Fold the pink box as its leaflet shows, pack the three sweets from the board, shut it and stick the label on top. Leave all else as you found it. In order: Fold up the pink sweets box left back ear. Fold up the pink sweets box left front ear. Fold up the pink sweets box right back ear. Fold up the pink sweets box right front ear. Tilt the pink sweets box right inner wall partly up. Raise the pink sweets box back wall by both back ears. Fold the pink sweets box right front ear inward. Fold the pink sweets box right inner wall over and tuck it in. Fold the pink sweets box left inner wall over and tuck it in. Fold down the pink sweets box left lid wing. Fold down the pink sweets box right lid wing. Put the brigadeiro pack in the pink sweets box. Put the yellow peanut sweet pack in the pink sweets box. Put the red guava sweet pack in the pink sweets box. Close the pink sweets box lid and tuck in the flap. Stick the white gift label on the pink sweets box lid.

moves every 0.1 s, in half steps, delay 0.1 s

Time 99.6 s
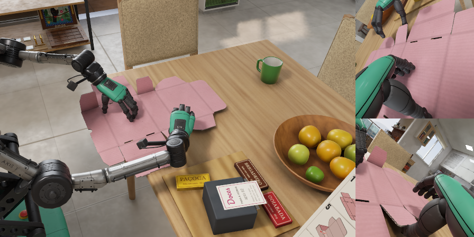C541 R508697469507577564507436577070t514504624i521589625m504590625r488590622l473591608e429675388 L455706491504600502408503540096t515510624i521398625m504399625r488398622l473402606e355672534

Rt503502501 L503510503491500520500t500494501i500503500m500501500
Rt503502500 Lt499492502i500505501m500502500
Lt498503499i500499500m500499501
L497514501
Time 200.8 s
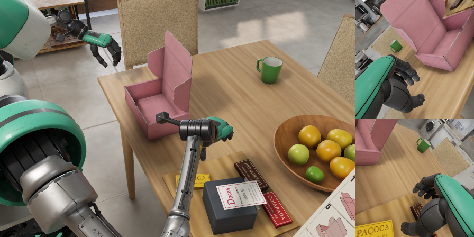C541 R529674422508599515546483587066t515507624i521587625m504588625r487588622l472590609e494649313 L443682537531595495406531516026t515474624i521433625m504432626r487432622l473430609e336643501

B501498501
L499500502
hold
hold
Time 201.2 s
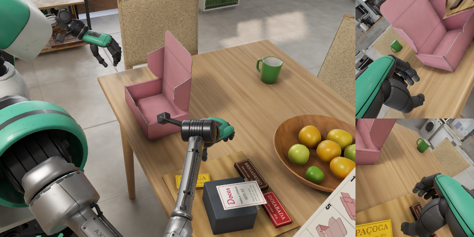C541 R530674422508599515545483587066t515507624i521587625m504588625r487588622l472590609e495649313 L443682537531595495406531516026t515474624i521433625m504432626r487432622l473430609e336643501

hold
R524502497498516503500t500495500i500505500m500504500r500505500l500503499
R548504498495532507500t500489500i500510500m500510500r500510500l500508497
R562506500495540507500t500489500i500511500m500511500r500511499l500509496
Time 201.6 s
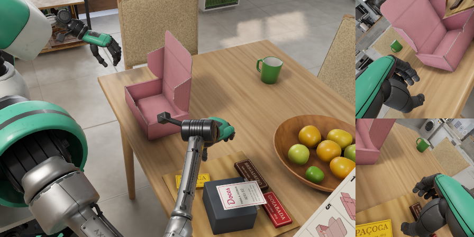C541 R533674422508599513552484584071t515504624i521590626m504590625r487591622l472592608e495651316 L443682537531595495406531516026t515474624i521433625m504432626r487432622l473430609e336643501

R560508501494540505500
R558512502494542505500t500497500
R557512503494542505500
R557516506494542505500
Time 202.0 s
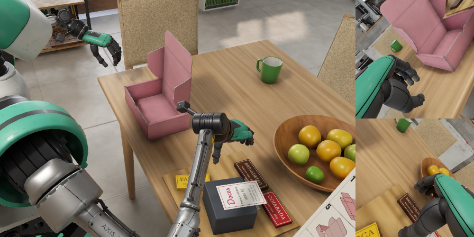C541 R545676422506600508574491566090t515494624i521600625m504599625r487600621l473596606e499656326 L443682537530595495406531516026t515474624i521433625m504432626r487432622l473430609e336643501

R556518508494540505500
R553524511493540507500
R549526510494538505500
R531518508496524502500
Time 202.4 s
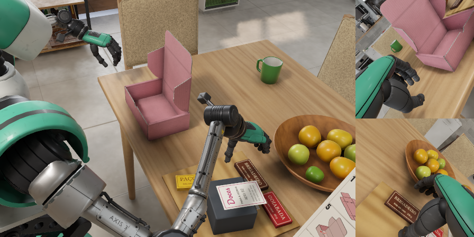C541 R556681424502600502590498543090t515494624i521600625m504599625r487600621l473596606e502660338 L443682537530595495406531516026t515474624i521433625m504432626r487432622l473430609e336643501

hold
R501500498500502500500
hold
hold
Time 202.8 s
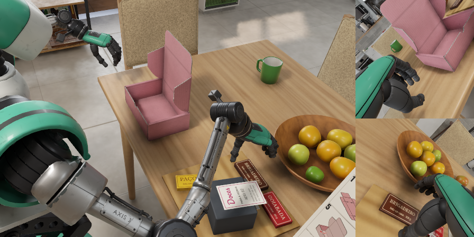C541 R559682424501600500593499536090t515494624i521600625m504599625r487600621l473596606e502660340 L443682537530595495406531516026t515474624i521433625m504432626r487432622l473430609e336643501

R512536501t500504500i500497500m500497500r501496500l499497502
R521572498t500509500i500492500m500491500r501494500l499495502
R520586497t500504500i500497500m500499500l499499500
R510572497t500507501i500497500m500498500r500494500l500499500
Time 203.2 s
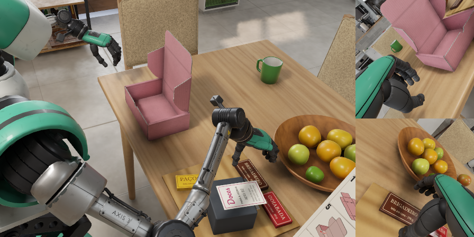C541 R561691424501600500593499536078t515500624i521594626m504594625r488595621l472592608e500663340 L443682537531595495406531516026t515474624i521433625m504432626r487432622l473430609e336643501

R501560498t500502500m500498500r500497500l500499501
R498548499t500504500i500496500m500495500r500495500
R500528500i500496500m500495500
Rt500499500i501500500m501500500
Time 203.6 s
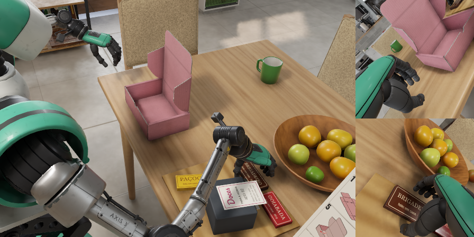C541 R562702424501600500593499536073t515504625i521592626m504592625r488591621l472592608e498665339 L443682537531595495406531516026t515474624i521433625m504432626r487432622l473430609e336643501

R500502500t500508500i500497500m500498500
Rt500514500i500494500m500497500r500497500l500496501
Rt501519499i500491500m500495500
Rt501520498i500490500m500493499r500495500l500495500
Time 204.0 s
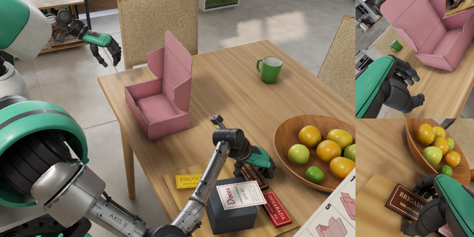C541 R562703424501600501593499536061t515511625i521586626m504588625r488587621l472589609e498665340 L443682537531595495406531516026t515474624i521433625m504432626r487432622l473430609e336643501

Rt501518497i500489499m500491499r500493500l500494500
Rt501516497i500488499m500490499r500491500l500492500
Ri500488499r500497500
Rt501517497i500488499m500493500l500495500
